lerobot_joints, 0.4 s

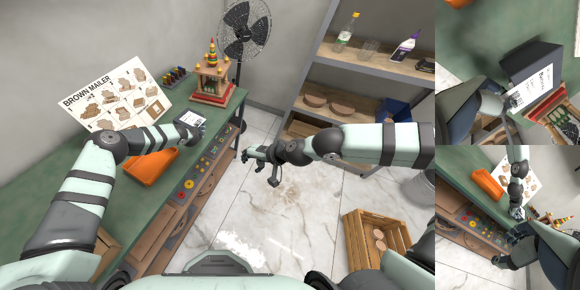R joints 129 46 41 130 24 11 -61, 437 -117 955, 3 5 -100, 70 71 5, 40, tips 13 13 105, 17 65 105, 4 66 105, -10 66 102. L joints 89 14 55 67 20 27 132, 718 90 876, 99 -16 -1, 1 -1 100, 0, tips 13 -34 104, 17 -42 105, 4 -42 105, -11 -38 103. Torso joints 740. Base. Head 0 52. Camera 131 -1 1466, 61 0 -79, 0 -100 0
{"right_j1.pos": 128.9, "right_j2.pos": 46.1, "right_j3.pos": 41.0, "right_j4.pos": 129.8, "right_j5.pos": 24.2, "right_j6.pos": 11.4, "right_j7.pos": -61.3, "right_grip.pos": 49, "right_thumb_x.pos": 12.6, "right_thumb_y.pos": 13.1, "right_thumb_z.pos": 104.8, "right_index_x.pos": 17.4, "right_index_y.pos": 65.3, "right_index_z.pos": 105.4, "right_middle_x.pos": 3.5, "right_middle_y.pos": 65.5, "right_middle_z.pos": 105.4, "right_ring_x.pos": -10.3, "right_ring_y.pos": 66.4, "right_ring_z.pos": 102.3, "left_j1.pos": 88.5, "left_j2.pos": 13.9, "left_j3.pos": 55.1, "left_j4.pos": 67.0, "left_j5.pos": 19.9, "left_j6.pos": 27.1, "left_j7.pos": 132.3, "left_grip.pos": 0, "left_thumb_x.pos": 13.1, "left_thumb_y.pos": -34.3, "left_thumb_z.pos": 103.5, "left_index_x.pos": 17.4, "left_index_y.pos": -41.7, "left_index_z.pos": 105.3, "left_middle_x.pos": 3.7, "left_middle_y.pos": -41.9, "left_middle_z.pos": 104.6, "left_ring_x.pos": -10.9, "left_ring_y.pos": -38.3, "left_ring_z.pos": 102.6, "t1.pos": 740.2, "forward.pos": 0.0, "left.pos": 0.0, "turn_left.pos": 0.0, "pan.pos": 0.1, "tilt.pos": 52.1}

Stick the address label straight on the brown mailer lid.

{"right_j1.pos": 129.2, "right_j2.pos": 46.5, "right_j3.pos": 40.9, "right_j4.pos": 130.5, "right_j5.pos": 24.4, "right_j6.pos": 11.7, "right_j7.pos": -61.3, "right_grip.pos": 49, "right_thumb_x.pos": 12.8, "right_thumb_y.pos": 13.1, "right_thumb_z.pos": 104.8, "right_index_x.pos": 17.3, "right_index_y.pos": 65.5, "right_index_z.pos": 105.4, "right_middle_x.pos": 3.5, "right_middle_y.pos": 65.0, "right_middle_z.pos": 105.4, "right_ring_x.pos": -10.3, "right_ring_y.pos": 66.2, "right_ring_z.pos": 102.3, "left_j1.pos": 92.7, "left_j2.pos": 15.7, "left_j3.pos": 57.3, "left_j4.pos": 72.2, "left_j5.pos": 24.4, "left_j6.pos": 28.2, "left_j7.pos": 133.9, "left_grip.pos": 0, "left_thumb_x.pos": 14.8, "left_thumb_y.pos": -54.8, "left_thumb_z.pos": 93.8, "left_index_x.pos": 15.5, "left_index_y.pos": -23.6, "left_index_z.pos": 95.7, "left_middle_x.pos": 3.8, "left_middle_y.pos": -34.2, "left_middle_z.pos": 100.4, "left_ring_x.pos": -10.9, "left_ring_y.pos": -38.5, "left_ring_z.pos": 102.5, "t1.pos": 740.5, "forward.pos": 0.0, "left.pos": 0.0, "turn_left.pos": 0.0, "pan.pos": 0.1, "tilt.pos": 52.0}
